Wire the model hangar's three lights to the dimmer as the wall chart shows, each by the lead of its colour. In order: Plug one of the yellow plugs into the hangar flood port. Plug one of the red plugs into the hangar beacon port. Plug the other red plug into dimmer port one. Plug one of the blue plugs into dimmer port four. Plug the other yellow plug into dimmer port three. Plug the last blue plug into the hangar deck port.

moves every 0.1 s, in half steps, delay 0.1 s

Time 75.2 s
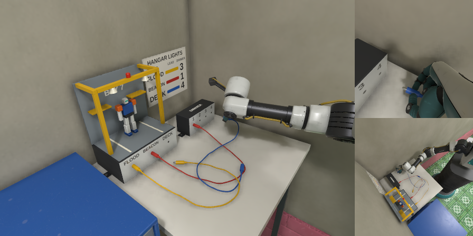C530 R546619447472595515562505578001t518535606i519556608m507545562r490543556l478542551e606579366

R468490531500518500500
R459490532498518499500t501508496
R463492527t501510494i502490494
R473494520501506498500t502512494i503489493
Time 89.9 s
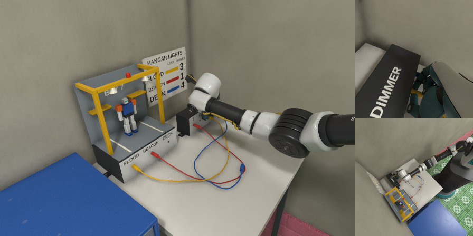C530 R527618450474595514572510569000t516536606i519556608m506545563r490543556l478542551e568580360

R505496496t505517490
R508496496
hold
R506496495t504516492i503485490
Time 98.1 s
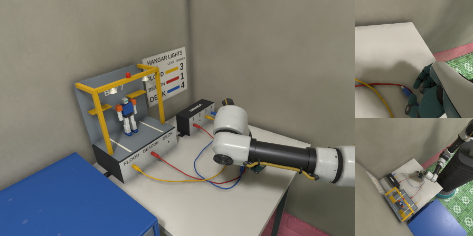C530 R545620380483594531599517502005t518533606i518561607m506544574r490540566l479539559e593572319

R499520504499518482500
R500520503498512486500
R500522500500506490500
R501520498500502493500
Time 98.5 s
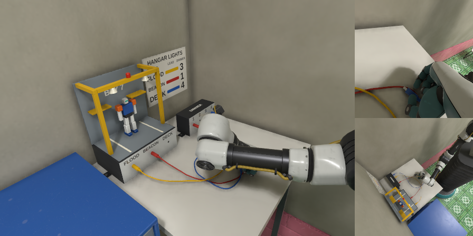C530 R545624381500595532599504490006t518532607i518562607m506543574r490540566l479539559e582569321

R501516498499500494500
R501506498
hold
hold
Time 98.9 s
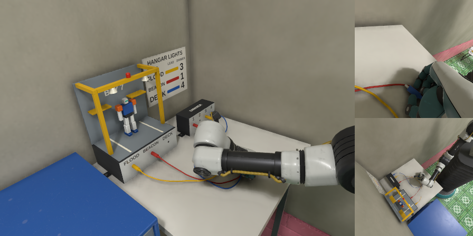C530 R545628381504595531599499489005t518533606i518562607m506543574r490540566l479539559e579569321

R501498498500498500500t499505500i500496501
hold
Rt500501500i501495500
R498500499500498500500t500498500i500499500
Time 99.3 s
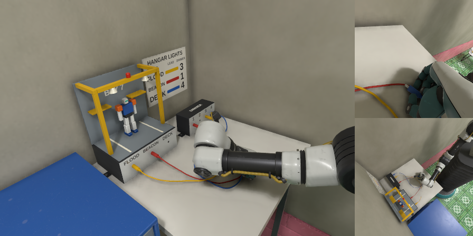C530 R546628381504595531599499490002t517535607i518560608m506543574r490540566l479539559e579569320

Rt501505496i501493496m500500499r500500498l500501499
R498500499502496501500t501513493i502488493m500500497r500500497l501501498
Rt502517490i503484490r500500497l501501497
R500496497m500500497r500500497
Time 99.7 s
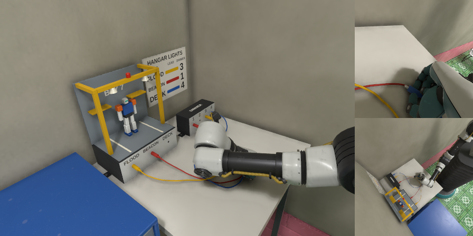C530 R545628381503595531600499491000t518536605i518558607m506543573r490540565l479539558e579569320

R501486498499496504500m500500497r500500497l500500498
R501476498501492508500t501510496i501488494m500500497r500500497l500500498
R503466500502490511500t501506498i500492496m500500497r500500497l500500498
R501464498501490513500t501505498m500500497r500500497l500501498
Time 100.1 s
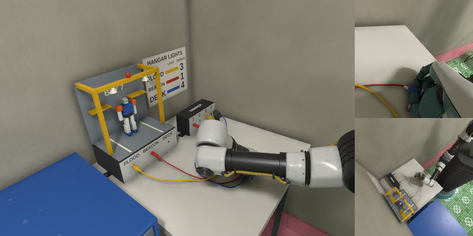C530 R545626381500595532600502494000t517537604i520558607m506543569r490540561l479540555e582570320

R501466498501492513500i501492496m500500497l500501498
R501470498500492510500m500500497r500501498l500501498
R500480497
R500490497500498503500m500501498r499501499l500501498
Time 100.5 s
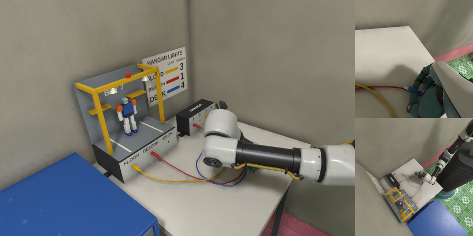C530 R545620381490594532599510500000t517536605i519558608m506543565r490540558l479541552e589571320

R498496499
Rm500501499r500501499
hold
hold
R486486502500490503500r499501499
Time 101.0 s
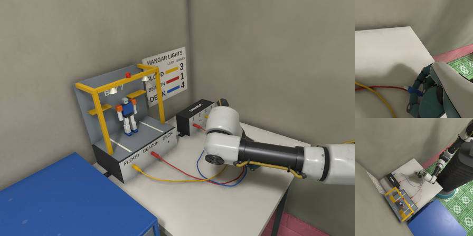C530 R545619381489594532599512501000t517536605i519558608m506545563r490542556l478542551e590571320

R471476509500478507500
R447468515499464512500
R430468521498454513500
R412474525495444516500
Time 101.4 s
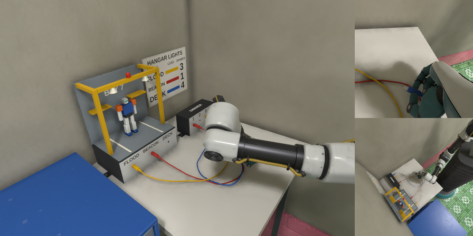C530 R540616383481594529598516513000t517536605i519558608m506545563r490542556l478542550e589571320

R403482528494440518500t501508496r500501500
R393488531493438520500t502509495i502491495
R393496531491440518500t502511494i502489494
R401508534491444516500t503513494i502487493
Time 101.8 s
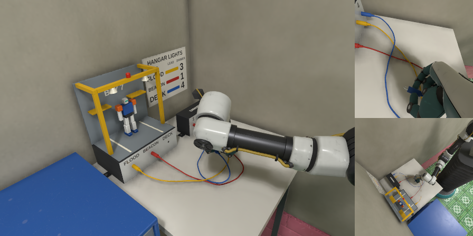C530 R521613388462591514584527548000t517536605i519558608m506545563r490543556l478542550e583569323

R414518536491450513500t502514493i501486492
R436526533493462510500t503516491i503485491
R461524526495476506500
R482516514
